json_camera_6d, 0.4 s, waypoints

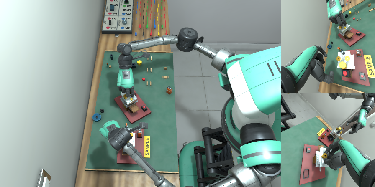R -53 -6 1234, 0 57 82, 7 82 -57, 6, tips 16 34 124, 25 63 126, 5 49 120, -10 43 56, -22 42 51. L -104 183 1057, 0 57 82, 48 72 -50, 38, tips 15 -10 114, 15 -83 115, 6 -43 74, -10 -41 66, -22 -39 60. Base. Camera 1157, 0 -57 -82
{"right": {"position": [-0.053, -0.006, 1.234], "rotation": [0.998, -0.054, 0.041, 0.068, 0.817, -0.573], "gripper": 0.006, "thumb": [0.016, 0.034, 0.124], "index": [0.025, 0.063, 0.126], "middle": [0.005, 0.049, 0.120], "ring": [-0.010, 0.043, 0.056], "little": [-0.022, 0.042, 0.051]}, "left": {"position": [-0.104, 0.183, 1.057], "rotation": [0.877, -0.398, 0.269, 0.481, 0.722, -0.498], "gripper": 0.038, "thumb": [0.015, -0.010, 0.114], "index": [0.015, -0.083, 0.115], "middle": [0.006, -0.043, 0.074], "ring": [-0.010, -0.041, 0.066], "little": [-0.022, -0.039, 0.060]}, "base": [0.000, 0.000, 0.000]}

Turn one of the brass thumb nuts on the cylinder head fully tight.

{"right": {"position": [-0.052, -0.007, 1.234], "rotation": [0.998, -0.052, 0.040, 0.066, 0.817, -0.572], "gripper": 0.016, "thumb": [0.016, 0.029, 0.124], "index": [0.025, 0.067, 0.126], "middle": [0.005, 0.058, 0.122], "ring": [-0.010, 0.043, 0.058], "little": [-0.021, 0.041, 0.052]}, "left": {"position": [-0.104, 0.183, 1.057], "rotation": [0.877, -0.398, 0.270, 0.481, 0.722, -0.498], "gripper": 0.038, "thumb": [0.015, -0.010, 0.114], "index": [0.015, -0.082, 0.115], "middle": [0.006, -0.044, 0.074], "ring": [-0.010, -0.041, 0.066], "little": [-0.021, -0.039, 0.060]}, "base": [0.000, 0.000, 0.000]}
